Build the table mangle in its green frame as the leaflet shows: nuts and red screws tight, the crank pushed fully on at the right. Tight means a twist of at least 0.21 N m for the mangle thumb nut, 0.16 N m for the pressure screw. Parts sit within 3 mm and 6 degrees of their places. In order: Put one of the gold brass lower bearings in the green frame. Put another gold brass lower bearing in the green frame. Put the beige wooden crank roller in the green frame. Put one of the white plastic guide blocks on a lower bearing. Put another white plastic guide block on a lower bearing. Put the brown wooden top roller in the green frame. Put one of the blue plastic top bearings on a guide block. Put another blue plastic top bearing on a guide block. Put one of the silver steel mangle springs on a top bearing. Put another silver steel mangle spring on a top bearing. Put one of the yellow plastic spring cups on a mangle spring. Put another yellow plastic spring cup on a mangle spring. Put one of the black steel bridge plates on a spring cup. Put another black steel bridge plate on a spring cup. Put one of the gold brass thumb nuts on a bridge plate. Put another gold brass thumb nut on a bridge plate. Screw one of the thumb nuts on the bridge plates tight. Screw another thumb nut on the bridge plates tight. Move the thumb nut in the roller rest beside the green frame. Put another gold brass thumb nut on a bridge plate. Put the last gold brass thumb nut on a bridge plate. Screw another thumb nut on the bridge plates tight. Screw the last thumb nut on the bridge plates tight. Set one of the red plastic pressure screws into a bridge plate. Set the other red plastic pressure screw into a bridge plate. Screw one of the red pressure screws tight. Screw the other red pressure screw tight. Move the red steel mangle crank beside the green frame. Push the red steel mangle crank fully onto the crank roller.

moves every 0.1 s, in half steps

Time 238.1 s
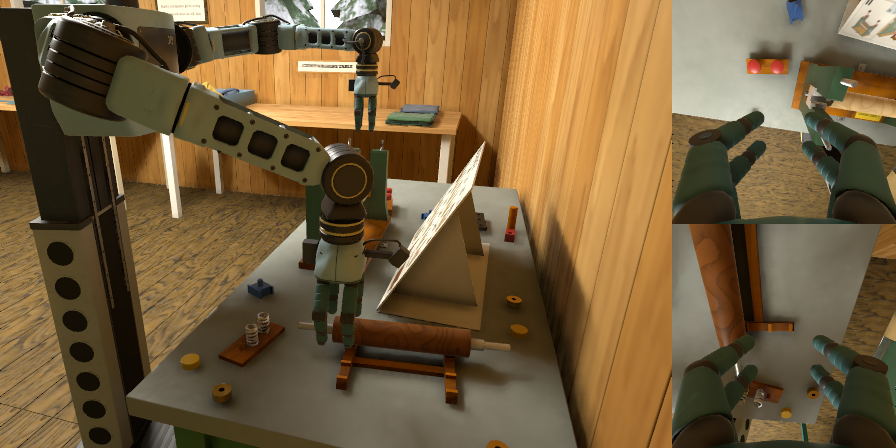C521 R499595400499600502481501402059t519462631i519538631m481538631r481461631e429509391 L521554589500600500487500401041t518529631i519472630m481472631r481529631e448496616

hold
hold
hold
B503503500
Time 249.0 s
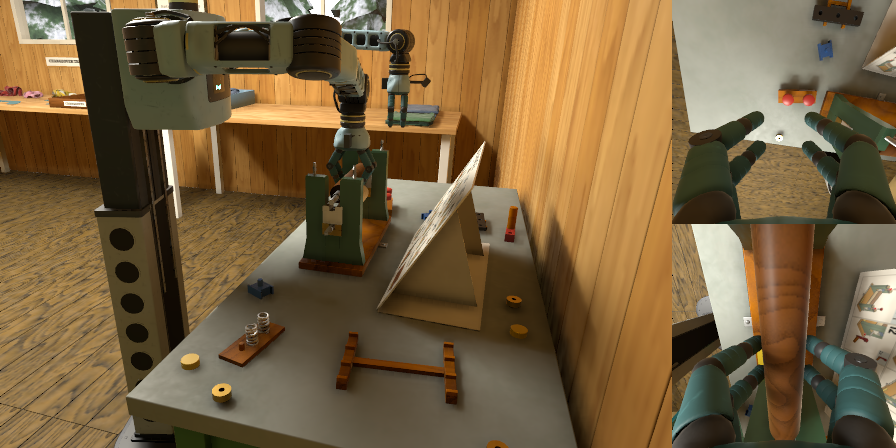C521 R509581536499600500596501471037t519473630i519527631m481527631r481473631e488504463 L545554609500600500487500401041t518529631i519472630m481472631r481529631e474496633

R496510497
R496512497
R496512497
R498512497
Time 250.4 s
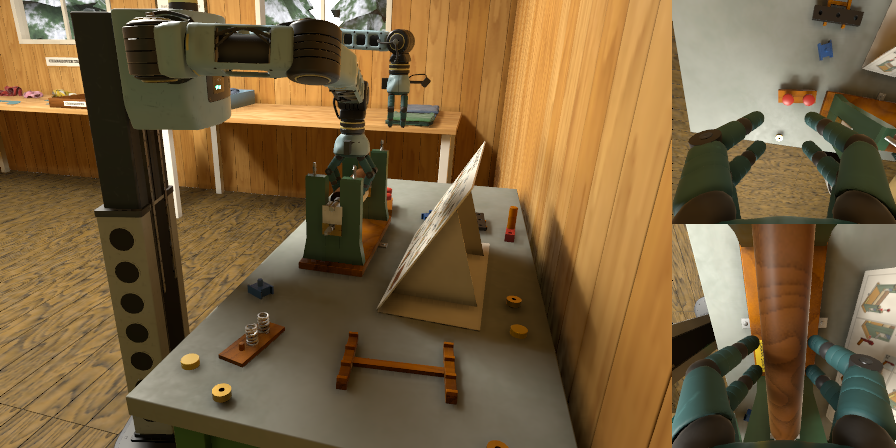C521 R509584536500600500596501471051t519466630i519534631m481534631r481466631e488506463 L545554609500600500487500401041t518529631i519472630m481472631r481529631e474497633

hold
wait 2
R497490499
R497460499
R498426497500504500500
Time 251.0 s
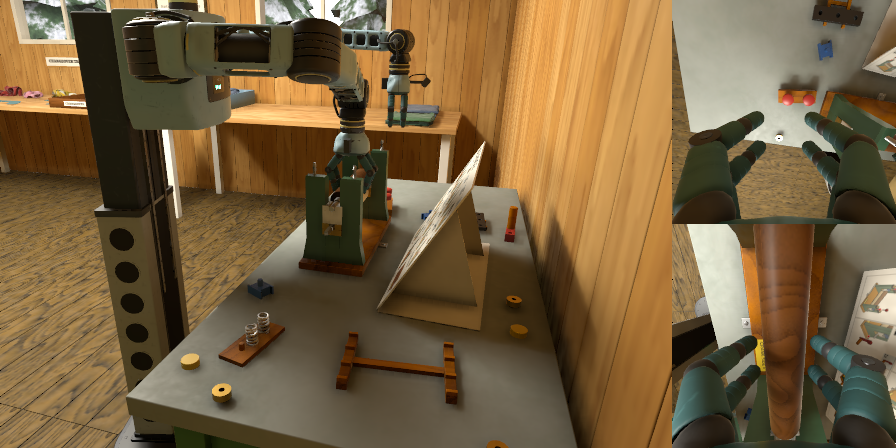C521 R509582536500600500596500471054t519465630i519535631m481535631r481465631e488505463 L545554609500600500487500401041t518529631i519472630m481472631r481529631e474497633

R502394495500514500500
R507382484500526500500
R526396465498538501500
R547428441498550501500
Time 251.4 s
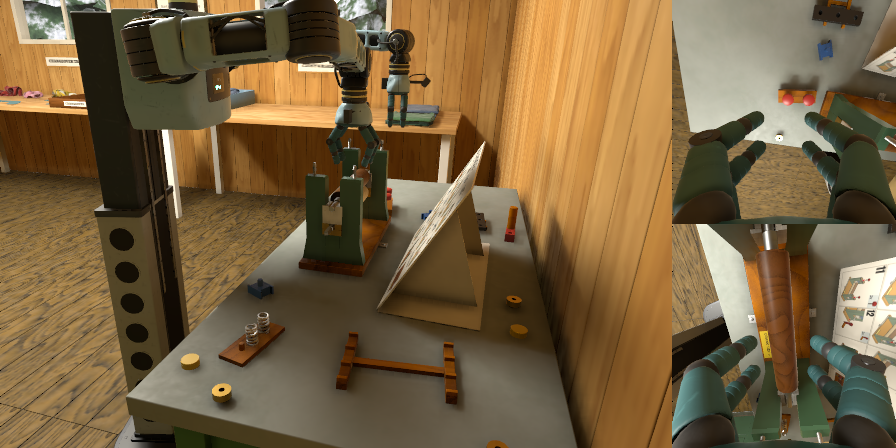C521 R510564534500600501591500459054t519465630i519535631m481535631r481465631e487496459 L545554609500600500487500401041t518529631i519472630m481472631r481529631e474497633

R571478414498566501500
R585520395500578500500
R585554381500588500500
R570574376500594500500e492526457
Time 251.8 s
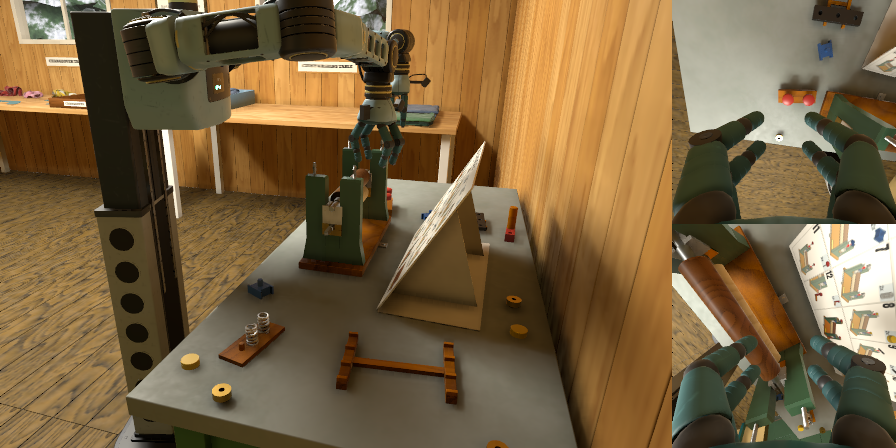C521 R524564518499600501566501425054t519465630i519535631m481535631r481465631e486497451 L545554609500600500487500401041t518529631i519472630m481472631r481529631e474497633

R546586371500596500500
R522592368499596498500
R496594367499594498500
R474594368499592498500
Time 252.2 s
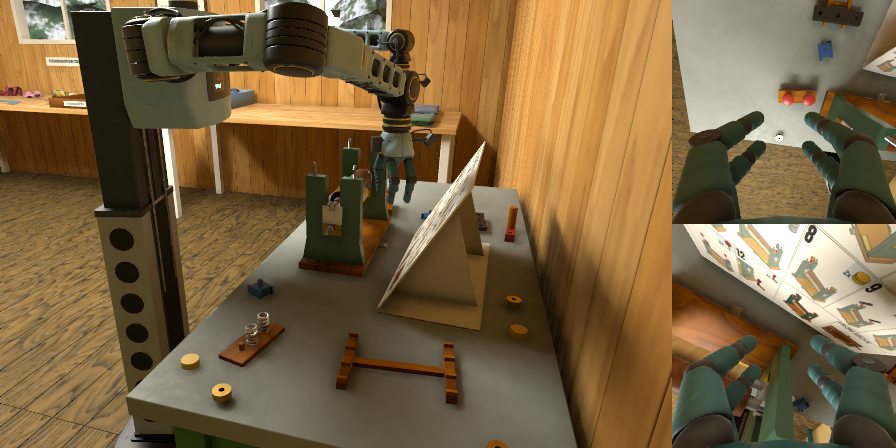C521 R530577499499600501523501403054t519465630i519535631m481535631r481465631e482502439 L545554609500600500487500401041t518529631i519472630m481472631r481529631e474496633

R456592369500586500500
R445588377498578501500
R445574394498562501500
R452558419498546501500
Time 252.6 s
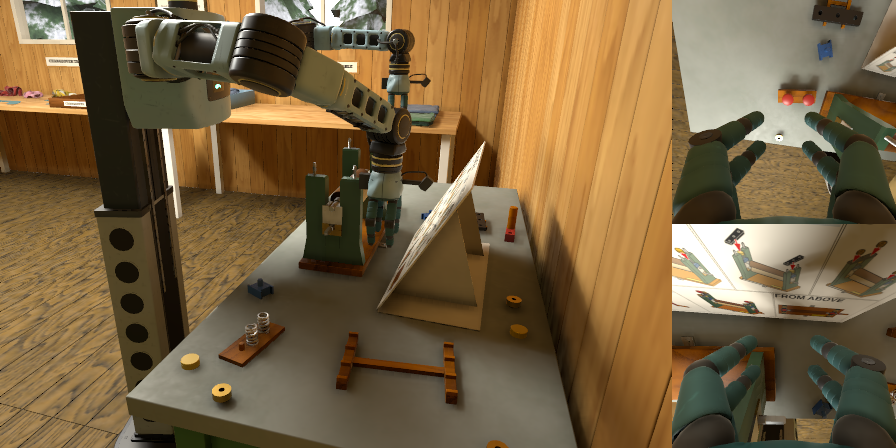C521 R522593476500600500469500405054t519465630i519535631m481535631r481465631e473507425 L545554609500600500487500401041t518529631i519472630m481472631r481529631e474496633

R469534453500526500500
R485518477
hold
R498502497
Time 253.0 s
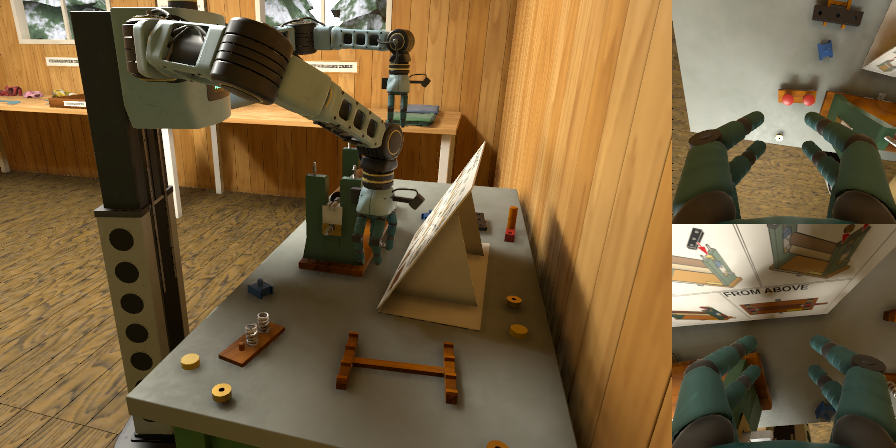C521 R518598470500600500459500409054t519465630i519535631m481535631r481465631e469508421 L545554609500600500487500401041t518529631i519472630m481472631r481529631e474496633

hold
hold
B499503495
B498508484
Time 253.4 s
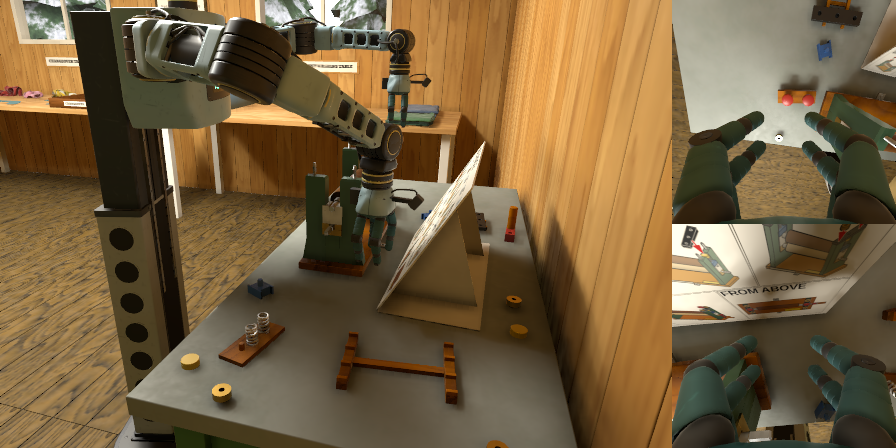C521 R518598469500600500458500409054t519465630i519535631m481535631r481465631e468508421 L546554608500600500487500401041t518529631i519472630m481472631r481529631e474496634

B497516469
B495524455
B494530443
B494535434
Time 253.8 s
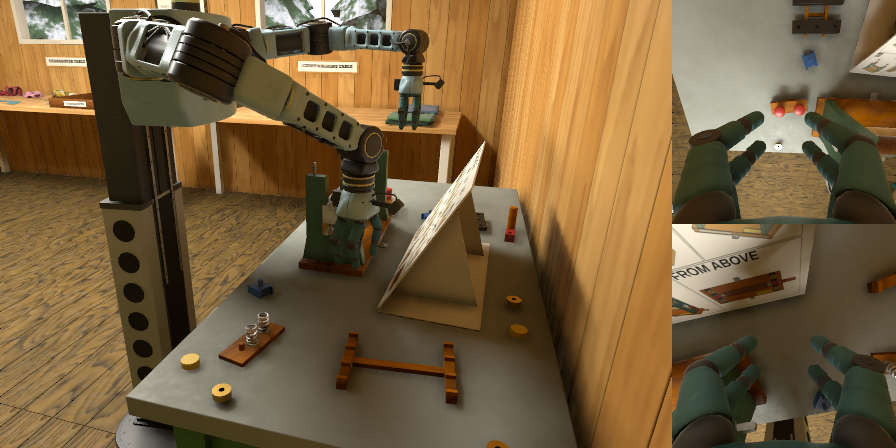C521 R507598465500600500445500416054t519465630i519535631m481535631r481465631e453508423 L554554598500600500472500404041t518529631i519472630m481472631r481529631e485496634

B494538428
B494539425
B494538426
B494536431
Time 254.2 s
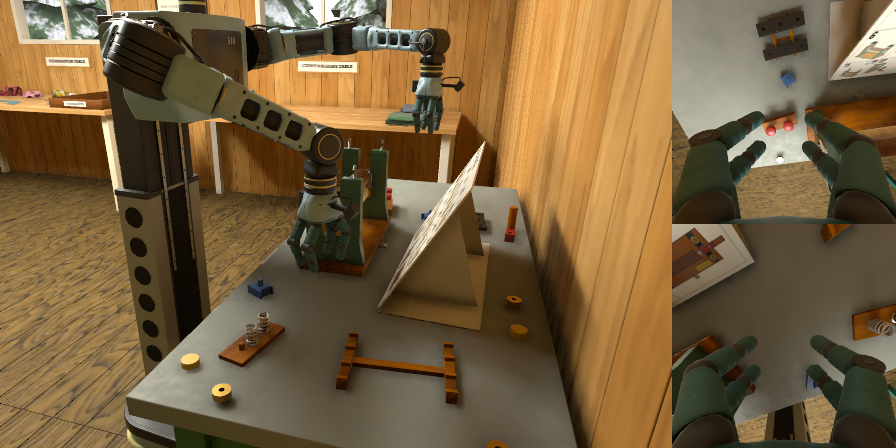C521 R491598461500600500431500428054t519465630i519535631m481535631r481465631e428508431 L563554583500600500454500411041t518529631i519472630m481472631r481529631e504496630

B494532438
B495527448
B496520461
B497513476
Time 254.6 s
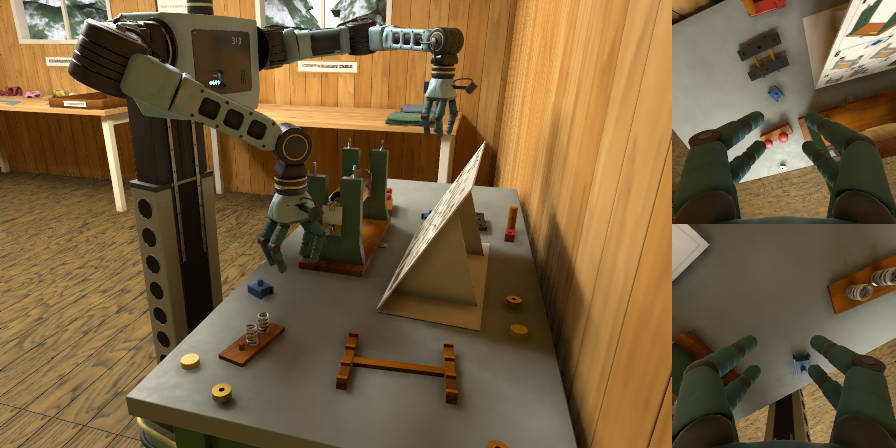C521 R477598460500600500420500440054t519465630i519535631m481535631r481465631e411508441 L568554568500600500440500420041t518529631i519472630m481472631r481529631e517496625

hold
hold
hold
hold
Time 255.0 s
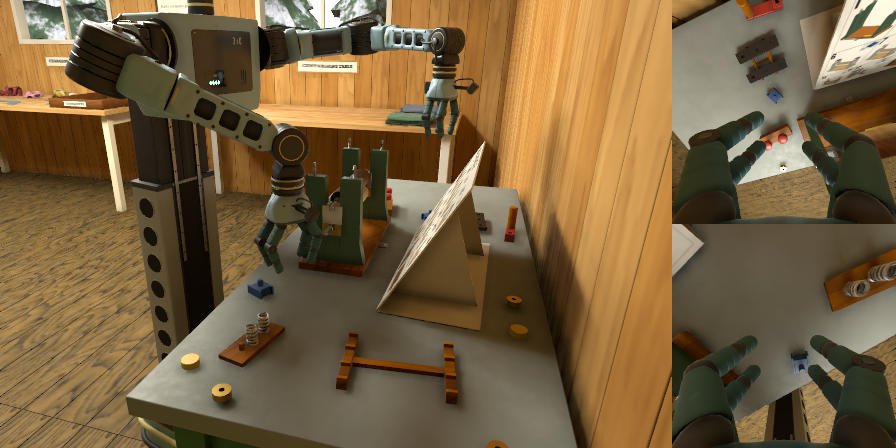C521 R477598460500600500419500441054t519465630i519535631m481535631r481465631e410508442 L568554567500600500440501420041t518529631i519472630m481472631r481529631e518496625

hold
R493502504t500501500i500499500m500499500r500501500 L497506502500498500500t500502500i500498500m500498500r500502500
R468506516500492500500t500503500i500496500m500496500r500504500 L497534506500488500500t500504500i500495500m500495500r500504500
R439512530500486500500t500508500i500488499m500488499r500512499 L497570511500474500500
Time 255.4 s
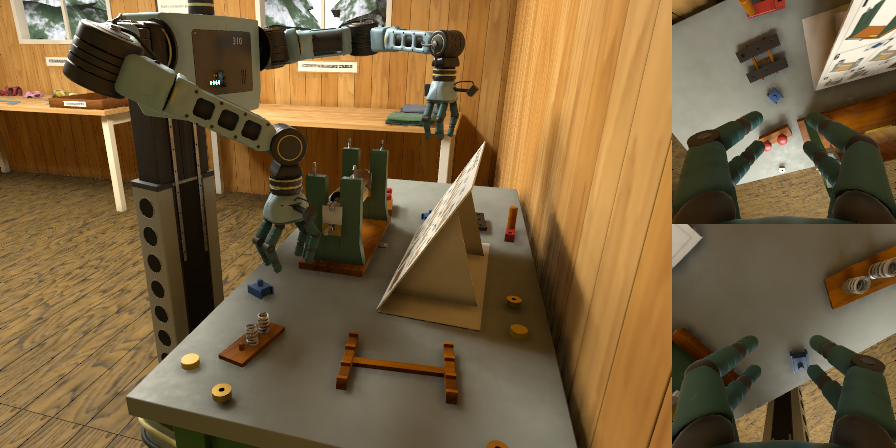C521 R474598461500600500421500439051t519466630i519534631m481534631r481466631e409508442 L569557568500600500443500418046t518531631i519469630m481469631r481531631e518497625

R414524544500478500500t500503500i500495500m500495500r500505500 L498608517500452500500
R409536547500474500500t500499500i500501500m500501500r500499500 L499634523499436498500
R431552537500478500500t500497501i500505501m500505501 L500650528499424498500
R461560520500486500500 L500656528499422498500
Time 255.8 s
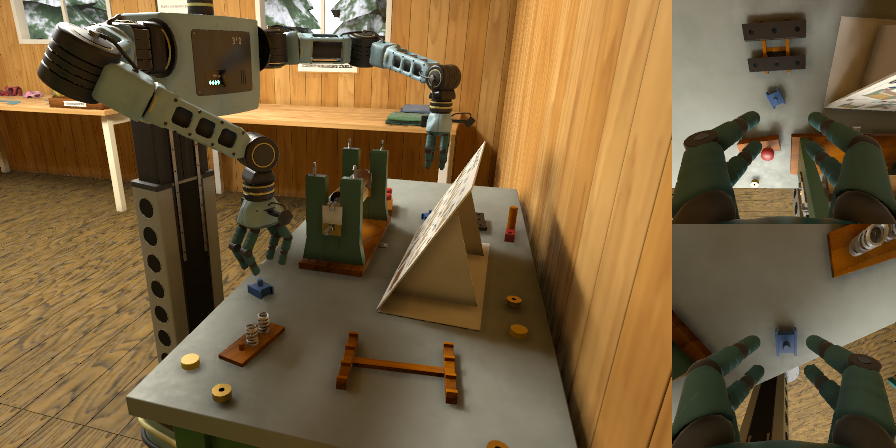C521 R461604468500600499429500429048t519467631i519532631m481532631r481469631e401510440 L569580572500600500476500403049t518533631i519467630m481467631r481533631e519504626

R483548507 L500654528499424498500
R494528501 L500648525499432498500
L498626522499452498500
L495600516499472498500e499542478
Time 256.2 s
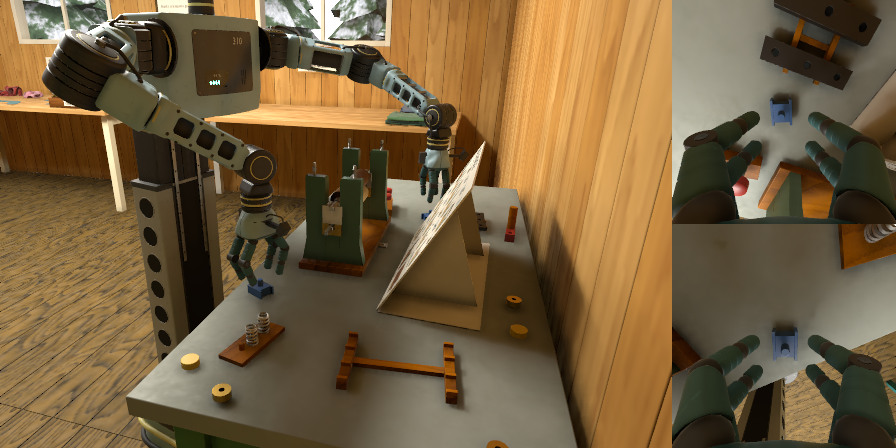C521 R460609469500600500430500428049t519467631i519533631m481533631r481468631e402512440 L569603576499600500512500401049t518533631i519467630m481467631r481533631e519514623

L496562509
hold
L498508501499498498500
L497500499
hold
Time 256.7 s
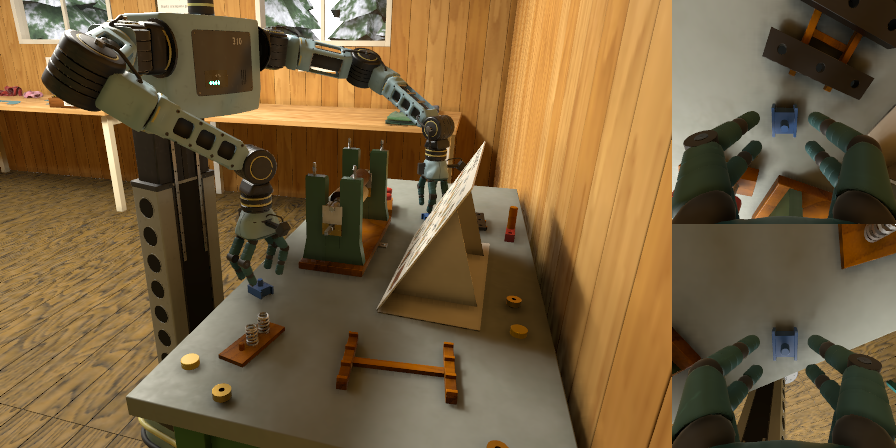C521 R460609469500600500430500428049t519467631i519533631m481533631r481468631e402512440 L569609577500600500515500401049t518533631i519467630m481467631r481533631e519517621

R497500499500498500500
hold
hold
hold
R496508497 L495504498502502499500
